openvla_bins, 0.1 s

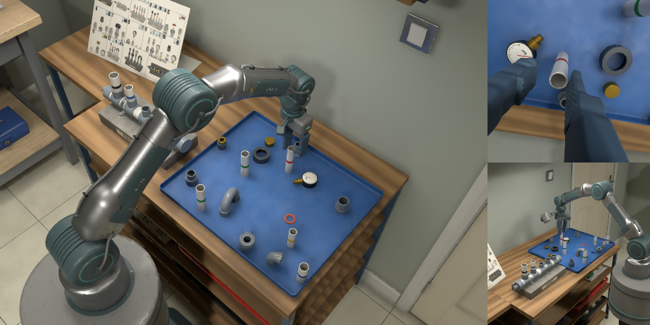R 136 -52 1450, -1 63 78, -69 -57 45, 37. Base. Camera 1209, 1 -63 -78

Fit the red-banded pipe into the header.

128 131 132 128 128 128 105 128 128 128
